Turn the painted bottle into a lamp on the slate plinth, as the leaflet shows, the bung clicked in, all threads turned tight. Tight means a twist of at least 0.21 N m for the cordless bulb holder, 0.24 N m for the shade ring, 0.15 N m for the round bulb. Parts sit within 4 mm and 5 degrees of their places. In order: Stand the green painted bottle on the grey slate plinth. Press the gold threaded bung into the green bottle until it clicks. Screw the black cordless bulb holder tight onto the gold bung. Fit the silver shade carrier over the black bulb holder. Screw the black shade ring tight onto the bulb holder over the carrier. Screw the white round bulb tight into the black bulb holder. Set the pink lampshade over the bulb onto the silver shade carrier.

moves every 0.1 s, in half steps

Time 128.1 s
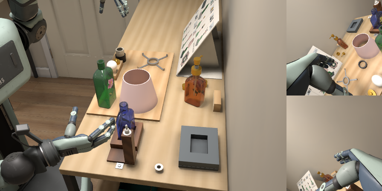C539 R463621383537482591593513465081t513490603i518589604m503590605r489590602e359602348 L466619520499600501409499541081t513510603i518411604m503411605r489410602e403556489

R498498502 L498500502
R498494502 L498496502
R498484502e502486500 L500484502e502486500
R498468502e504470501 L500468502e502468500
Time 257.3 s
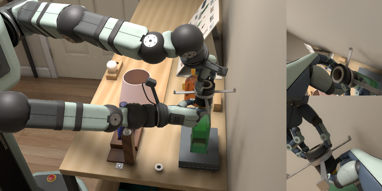C539 R534636407567519572574500432014t513521604i513558605m505538553r492536547e423601366 L535623407500600500445500417048t513492605i520431606m505431606r491466555e453579420

L498498504498542500500t501486498i499504499m500507497r500500497
L494498503502564498500t501480497i499507499m500510497
L494498503502580498500t501481497m500509498
L496498502500588498500t500479497i500511499m500512498r500500498e499406576
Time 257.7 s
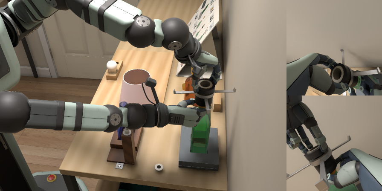C539 R534636407566519572574500432014t513521604i513558605m505538553r492536547e423601366 L534623408500600500412500453046t514490605i520431605m505432605r491466552e449560426

L496498500500598500500r500500498
L496498498500608500500r500500498
L496498498500614500500r500499498
L494498497500616500500
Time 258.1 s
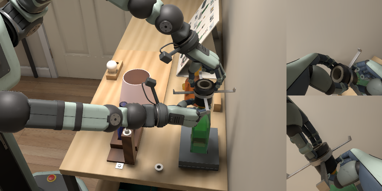C539 R534636407567519572573500432014t513521604i513558605m505538553r492536547e423601366 L534623407500600500405499530046t513490605i520431605m505432606r491465550e450547445

L496498500500616500500r500499498
L496498500500616500500
L496498498500616500500
L496498498500612500500r500499498
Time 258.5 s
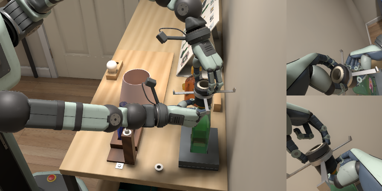C539 R534636407567519572573500432014t513521604i513558605m505538553r492536547e423600366 L534623407500600500449500586046t511490605i520431606m505432606r491465548e461554459

L496498502500594500500e563616516
L496498504500572498500
L493498505500540500500t504479497
hold
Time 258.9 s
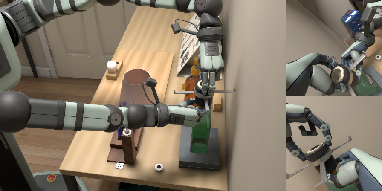C539 R534636407567519572574500432014t513521604i513558605m505538553r492536547e423600366 L535623407500600500500500600046t512491605i520432606m505433606r491464546e470573460

L492498501
hold
Lt501484498i499507499m500509498
Lt500494500i500502500m500503500
L494498501502498500500t500501500i500499500m500499500
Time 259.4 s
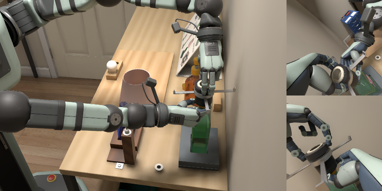C539 R534636407567519572573500432014t513521604i513558605m505538553r492536547e423600366 L535623407500600499501501600047t512491605i520431606m504432606r491464546e470574460

L494498501502496500500
L494498499500492500500t500501500i500499500m500499500
L492500499500472500500
L494500499500448500500t501503500i500497500m500497500
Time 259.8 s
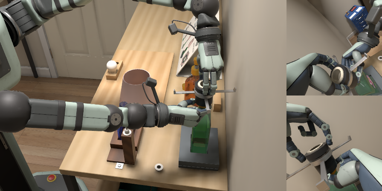C539 R534636407567519572573500432014t513521604i513558605m505538553r492536547e423600366 L534623407500600500486500599051t512494605i520430606m504430606r491464546e469569461

L494498499500420500500t501506500i500494500m500493499r500501502
L496500500500400500500t500508500i500492500m501490499r500502505e446412481
L498500502500390500500t500505500m501493500r500502506
L498502502500386500500m501497500r500501505
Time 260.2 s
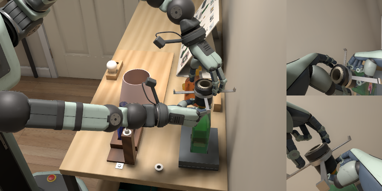C539 R534636407567519572574500432014t513521604i513558605m505538553r492536547e423601366 L534623407500600500431500572067t512501605i520422606m505421606r491466551e457550458

L498500502500386500500r500500504
L498500500500386500500
L498500498500386500500
L498502498500386502500
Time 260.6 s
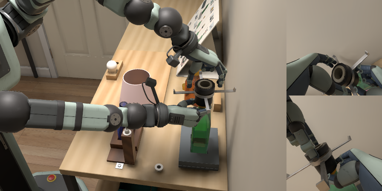C539 R534636407567519572574500432014t513521604i513558605m505538553r492536547e423601366 L535622408500600500401500486067t513501605i520422606m506421606r491466555e450548441

L496502496500396502500
L494504495500410502500e505602408
L494504497500420500500r500501501e509618423
L496500498498428500500
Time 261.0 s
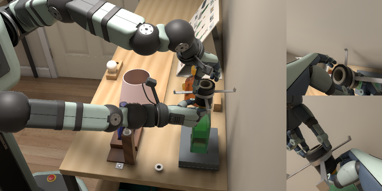C539 R534636407567519572574500432014t513521604i513558605m505538553r492536547e423601367 L535622408500600500430500428067t513501605i520422606m506421606r491466555e450567423

L495500493498440500500
L490502497502464502500
hold
hold
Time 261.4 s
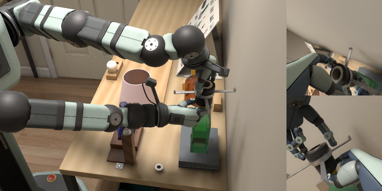C539 R534636407567519572573500432014t513521604i513558605m505538553r492536547e423600366 L535623407500600500448500415067t513501605i520422606m506421606r491467556e455583421

hold
hold
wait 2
L494496503
hold
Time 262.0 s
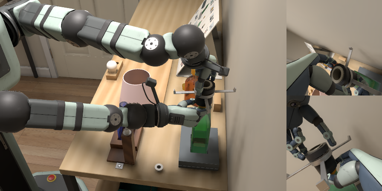C539 R534636407567519572574500432014t513521604i513558605m505538553r492536547e423601367 L535623407499600500448500415067t513501605i520422606m506421606r491467556e455583421

hold
L494500501
hold
Lt500498500i500502500m500503500
L494500501500502498500t500495500i500506500m500506500
L494500499t500492500i500509500m500509500
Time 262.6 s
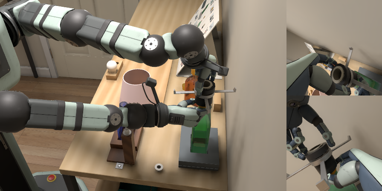C539 R534636407567519572574500432014t513521604i513558605m505538553r492536547e423601367 L535623407500600500447500415060t513498605i520426606m505425606r491467556e455582421

L494500499500504500500t500490500i500510500m500510500
L494500499t500490500i500510500m500511500
L494498499500502500500t500491500i500498500m500500499
L496500500498516500500t500498500i499501500m500502499
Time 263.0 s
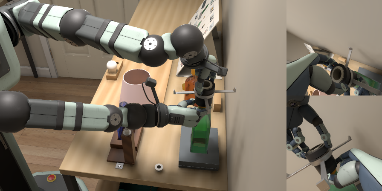C539 R534636407567519572574500432014t513521604i513558605m505538553r492536547e423601366 L535623407500600500445500417049t513491605i520429606m505430606r491467556e454582421

L498500502498540500500t500491499i499506499m500506498r500500498e482442500
L495498506502558500500t501484498i499512499m500512498
L492498503502570498500t501482498r501500497
L494498499500574498500t501480497i499511499m500511498
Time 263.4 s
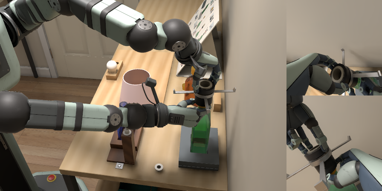C539 R534636407566519572574500432014t513521604i513558605m505538553r492536547e423601367 L535623408499600500419500442047t514491605i520432606m505432605r491467554e451563426

L496498498500582498500t500479497r500500498
L496498498500598500500t499480497r500500498
L494498497500610500500m500511498r500500498
L494498497500614500500
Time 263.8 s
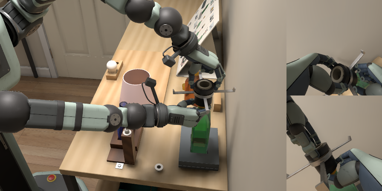C539 R534636407567519572574500432014t513521604i513558605m505538553r492536547e423600366 L534623407500600501400500507046t513490605i520431606m505432605r492467551e452548445

L496498500500614500500i499512498m500512497r500500498
L498498500500616500500
L498498498500616500500
L496498498500612502500t503481497r500499498
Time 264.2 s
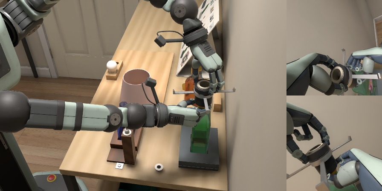C539 R534636407567519572573500432014t513521604i513558605m505538553r492536547e423600366 L534623407500600500447500585046t511491605i520432605m505432605r492467549e459552460

L496498500500604500500
L496498500500586498500
L494498501500560498500
L494498503500530500500t502479497i499510499m500510498r500499499
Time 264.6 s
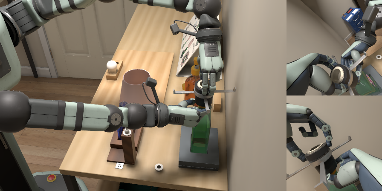C539 R534636407567519572573500432014t513521604i513558605m505538553r492536547e423600366 L535623407501600500500500600046t512492605i520433605m505433605r492466547e469571461

hold
hold
Lt501482498i499509499m500509498r500499500
L494496501498496500500t501493500i500504500m500504500
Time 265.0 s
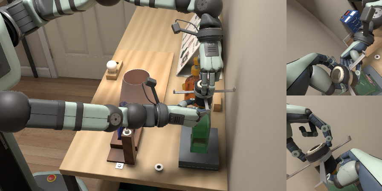C539 R534636407567519572573500432014t513521604i513558605m505538553r492536547e423600366 L535623407500600500501500600047t512491605i520432605m505432605r492464547e470573460

Lt500501500i500499500m501500500r500501500
L492498499500492500500m500499500r500501500
L494498497500472500500t500501500
L494498497500448502500i500499500m500500499
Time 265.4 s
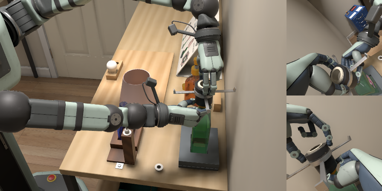C539 R534636407567519572573500432014t513521604i513558605m505538553r492536547e423600366 L535623407500600500486500599051t511494605i520431605m505431606r492465547e469568462

L494498497500420502500t501502500i500498500m500498500
L496498500500400500500t501505500i500494500m500493500r500500502
L496498502500390498500t501507500i500491500m500490500r500501504
L498500502500388500500r500502505
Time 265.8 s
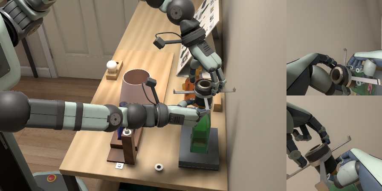C539 R534636407567519572573500432014t513521604i513558605m505538553r492536547e423601366 L534623407499600500430500572061t512498605i520425606m505424606r492465549e457550458

L498500500500386500500t500502500m500497500r500501505
L498500498500386500500r500500504
L498500498500386500500r500499503
L498500498500386500500r500500502
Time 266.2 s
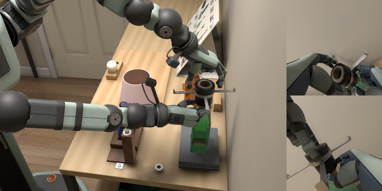C539 R534636407567519572574500432014t513521604i513558605m505538553r492536547e423601366 L534623408500600500401500486067t512500605i520421606m505421606r492466555e450548441

L496502498500398502500
L494504495500412502500e503602408
L496502498500420502500e508620420
L496500496500428500500
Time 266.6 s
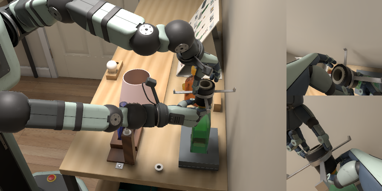C539 R534636407567519572574500432014t513521604i513558605m505538553r492536547e423601367 L535623408500600500430500428067t512500605i520421606m505421606r492466555e450567423

L493500493500440500500
L490502497500464500500
hold
L493496505500498500500
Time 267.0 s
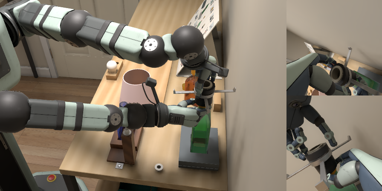C539 R534636407567519572573500432014t513521604i513558605m505538553r492536547e423601366 L534623407500600500447500415067t512500605i520421606m505421606r492467555e455583421

hold
hold
Li500501500m500501500
L496498502500502500500t500496500i500504500m500505500
Lt500492500i500508500m500508500
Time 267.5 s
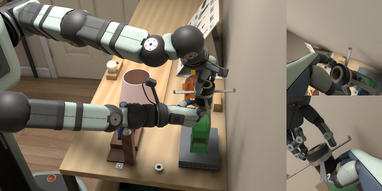C539 R534636407567519572574500432014t513521604i513558605m505538553r492536547e423601366 L534623407500600500447500415064t512500605i520423606m505423606r492467555e455583421

L496498502500504500500t500490500i500510500m500510500
Lt500490500i500511500m500511500
L496498502500508500500t500490500i500506500m501500500
L498500502498528498500t500497500i500501500m500502499
